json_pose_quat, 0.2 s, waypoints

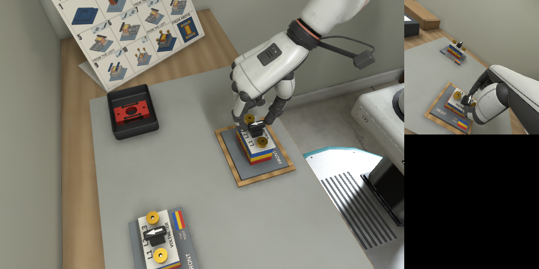R 491 -74 925, 0 0 -100, 100 0 0, 23, tips 21 36 177, 21 97 178, 9 64 88, -15 61 80, -32 60 73. Camera 712 295 1426, -15 -59 -79, -95 30 -5
{"arm": {"position": [0.491, -0.074, 0.925], "rotation": [0.001, -0.708, -0.706, -0.001], "gripper": 0.023, "thumb": [0.021, 0.036, 0.177], "index": [0.021, 0.097, 0.178], "middle": [0.009, 0.064, 0.088], "ring": [-0.015, 0.061, 0.080], "little": [-0.032, 0.060, 0.073]}}

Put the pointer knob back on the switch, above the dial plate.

{"arm": {"position": [0.490, -0.075, 0.948], "rotation": [0.000, -0.708, -0.707, 0.003], "gripper": 0.037, "thumb": [0.021, 0.025, 0.177], "index": [0.021, 0.109, 0.178], "middle": [0.009, 0.063, 0.096], "ring": [-0.015, 0.059, 0.086], "little": [-0.031, 0.059, 0.074]}}
